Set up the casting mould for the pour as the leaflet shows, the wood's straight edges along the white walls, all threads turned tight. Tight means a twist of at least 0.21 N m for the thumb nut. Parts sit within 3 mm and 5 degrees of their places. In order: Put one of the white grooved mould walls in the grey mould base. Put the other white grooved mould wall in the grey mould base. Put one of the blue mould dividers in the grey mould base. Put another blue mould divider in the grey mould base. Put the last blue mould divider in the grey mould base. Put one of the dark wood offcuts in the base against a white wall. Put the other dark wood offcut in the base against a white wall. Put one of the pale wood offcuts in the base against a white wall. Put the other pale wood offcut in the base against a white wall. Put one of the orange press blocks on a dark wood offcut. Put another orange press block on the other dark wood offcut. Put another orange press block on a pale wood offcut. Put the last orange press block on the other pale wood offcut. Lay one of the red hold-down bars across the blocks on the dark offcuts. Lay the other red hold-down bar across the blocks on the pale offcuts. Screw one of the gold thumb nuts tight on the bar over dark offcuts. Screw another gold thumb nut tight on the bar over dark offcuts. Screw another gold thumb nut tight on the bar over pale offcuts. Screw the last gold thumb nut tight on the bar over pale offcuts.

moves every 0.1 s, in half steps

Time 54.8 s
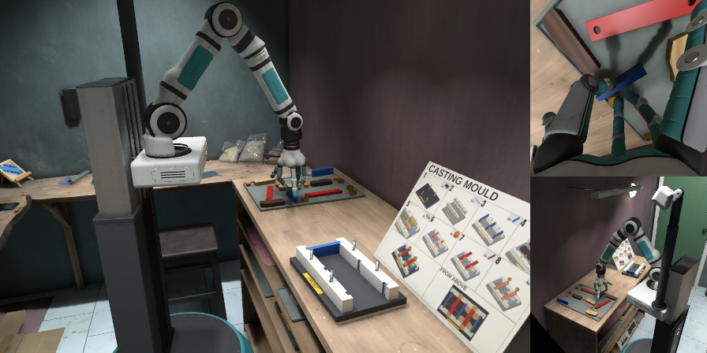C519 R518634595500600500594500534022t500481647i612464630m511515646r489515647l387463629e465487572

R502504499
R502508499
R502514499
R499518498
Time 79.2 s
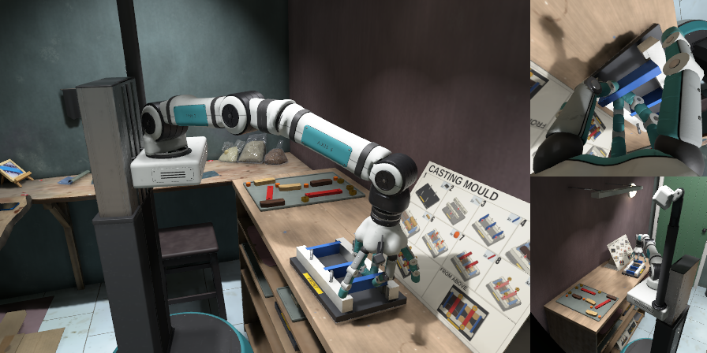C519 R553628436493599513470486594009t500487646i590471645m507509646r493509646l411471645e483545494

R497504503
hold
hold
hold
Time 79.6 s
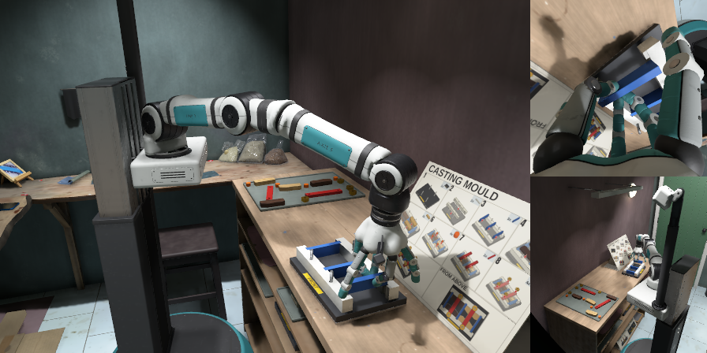C519 R553629436493599513470486594009t500487646i590471645m507509645r493509646l411471645e483546494

R497498503
R496492501m500491496r499489495
R496488501
R496484501
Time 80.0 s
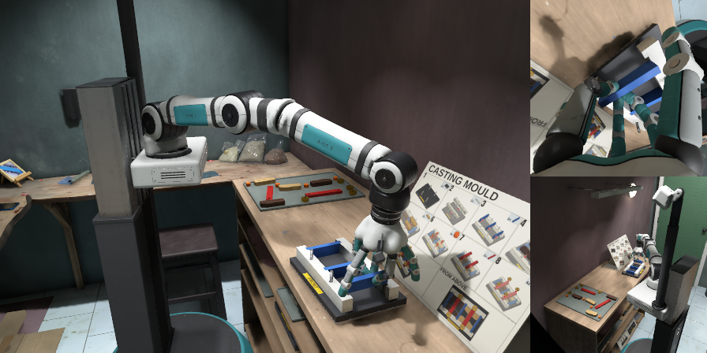C519 R553628436493599513470486594009t500487646i590471645m507509646r493509646l411471645e483545494

R496484501
R496484501499500498500
hold
R498494501
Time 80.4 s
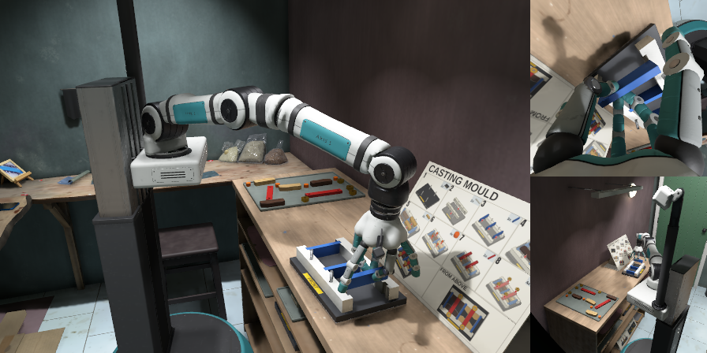C519 R553625436493599513470486594009t500487646i590471645m507509646r493509646l411471645e482542494

hold
hold
hold
Rm501491497r499490496
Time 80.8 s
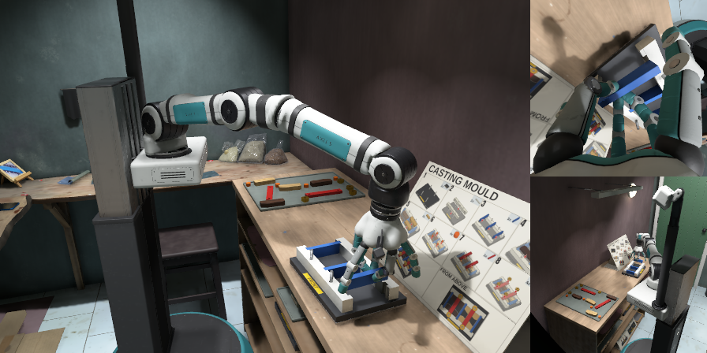C519 R553625436493599513470486594009t500487646i590471645m507509646r493509646l411471645e482543494

R499500503494498500500
R500506506485496501500
R501508508491496503500
R499506504503498503500
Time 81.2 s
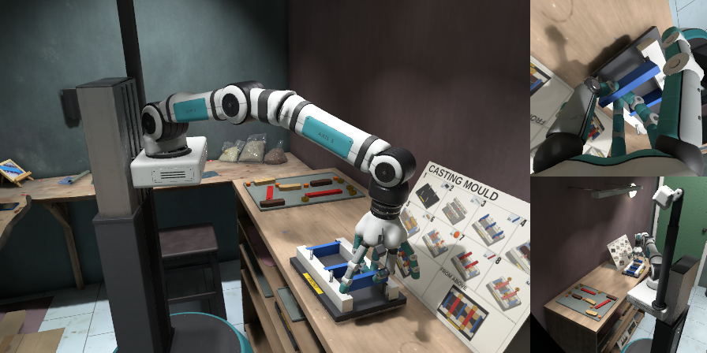C519 R553627436491599507468491594009t500487646i590471645m508509646r493509646l411471645e483539496

R496506501508500504500
R494502502505500502500
R497500503502500499500
R497500503
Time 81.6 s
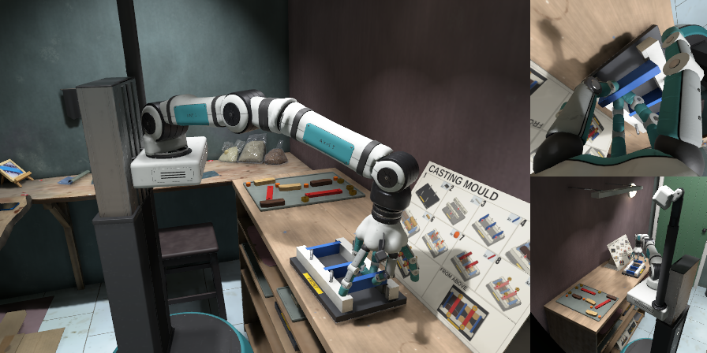C519 R553628436491599511468487594009t500487646i590471645m508509646r493509646l411471645e483544495

hold
hold
R496494501
R496488499
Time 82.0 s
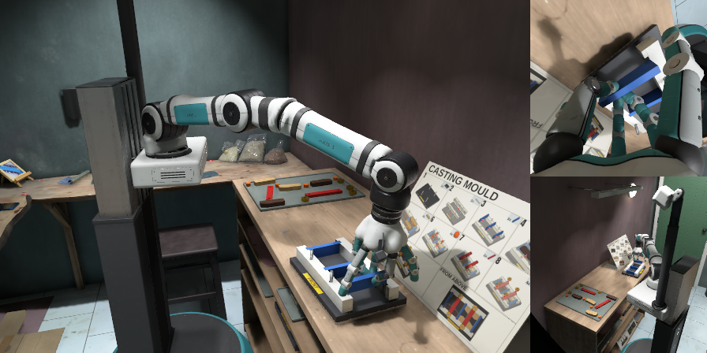C519 R553628436491599511468487594009t500487646i590471645m508509646r493509646l411471645e483544495

R497484499
R497484499499500498500
hold
hold
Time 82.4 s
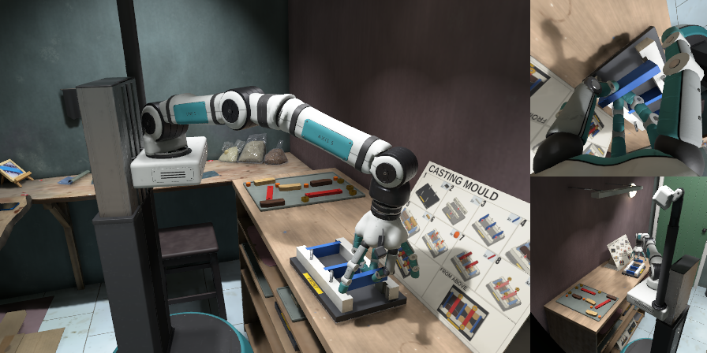C519 R553626436491599510468487594009t500487646i590471645m508509646r493509646l411471645e483542495

hold
Rt500516490r498489496
hold
hold
